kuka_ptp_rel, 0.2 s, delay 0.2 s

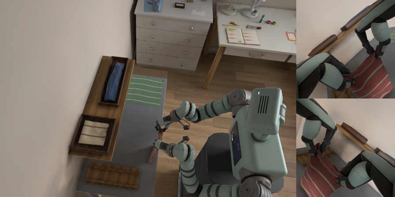R joints 41 8 -15 129 61 -134 80, 473 -61 1028, 19 25 -95, 96 15 23, 0, tips 13 24 105, 18 36 103, 3 38 105. L joints 43 1 -17 125 54 -132 76, 475 22 1029, 18 -25 -95, -95 19 -23, 0, tips 14 -24 104, 17 -36 103, 4 -37 105. Torso joints 246. Base. Camera 515 457 2111, 3 -55 -83, -99 -11 4

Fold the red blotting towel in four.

R: PTP_REL {A1 4.34, A2 6.54, A3 -4.14, A4 1.53, A5 17.09, A6 -9.41, A7 19.60}
R: GRIP(0.0)
L: PTP_REL {A1 4.03, A2 9.14, A3 -4.28, A4 2.37, A5 21.22, A6 -11.32, A7 23.05}
L: GRIP(0.4)
L: SET_thumb({thumb_x -0.6, thumb_y -1.4, thumb_z 0.3})
L: SET_index({index_x -0.6, index_y 1.9, index_z 0.2})
